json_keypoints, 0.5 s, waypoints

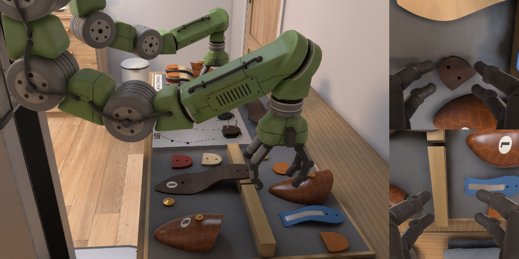R 513 -259 127, 0 0 -100, 100 3 0, 59, tips 19 -38 147, 18 37 147, -18 37 146, -18 -37 147. L 481 454 40, 0 -1 -100, -99 14 0, 52, tips 18 34 146, 18 -34 146, -18 -34 146, -18 34 146. Base. Camera 300 -845 565, 7 87 -48, 100 -7 1
{"right": {"points": [512.9, -258.8, 247.3, 473.2, -259.6, 127.5, 552.0, -257.4, 127.2], "thumb": [18.5, -37.7, 146.8], "index": [18.4, 37.1, 146.7], "middle": [-18.4, 37.2, 146.4], "ring": [-18.4, -37.4, 146.8]}, "left": {"points": [480.4, 454.8, 160.0, 445.1, 459.3, 39.9, 516.0, 449.1, 40.0], "thumb": [18.4, 33.7, 146.5], "index": [18.4, -33.9, 146.4], "middle": [-18.4, -33.8, 146.4], "ring": [-18.4, 33.8, 146.4]}, "base": [0.0, 0.0, 0.000]}

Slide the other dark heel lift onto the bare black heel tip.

{"right": {"points": [513.2, -258.9, 247.1, 473.2, -259.8, 127.3, 552.3, -257.5, 127.0], "thumb": [18.5, -37.9, 146.9], "middle": [-18.4, 37.3, 146.3], "ring": [-18.4, -37.7, 146.8]}, "left": {"points": [480.3, 454.2, 142.0, 444.6, 459.7, 22.0, 516.0, 449.4, 22.0], "thumb": [18.4, 34.3, 146.3], "index": [18.4, -33.5, 146.3], "middle": [-18.4, -34.3, 146.4], "ring": [-18.4, 33.5, 146.3]}, "base": [0.1, 0.0, 0.000]}
